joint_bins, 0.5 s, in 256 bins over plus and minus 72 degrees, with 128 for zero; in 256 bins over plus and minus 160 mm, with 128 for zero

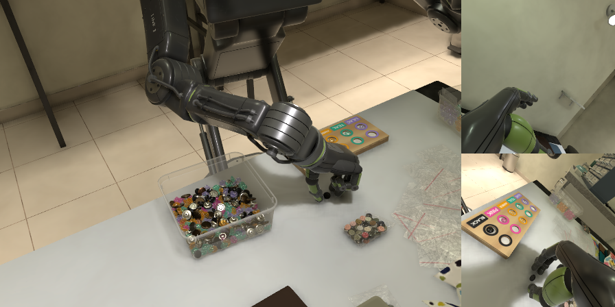R joints 52 10 -40 61 72 -89 -72, 522 -32 17, 0 -1 -100, -24 97 -1, 21, tips 15 28 124, 23 65 125, 7 65 125, -10 40 66, -21 39 60. L joints 38 39 -16 120 46 -44 89, 544 133 390, 38 -92 -11, -91 -35 -22, 96, tips 15 12 123, 21 -106 124, 4 -106 125, -13 -107 122, -28 -104 102. Torso joints 342. Camera 1066 -311 602, -77 15 -62, 26 96 -9

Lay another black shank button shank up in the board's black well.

130 129 129 132 129 125 131 59 128 128 128 128 128 128 128 128 128 128 128 128 128 128 128 128 128 128 128 128 128 128 255 128 128 128 128 128 128 128 128 128 128 128 128 128 128 128 128
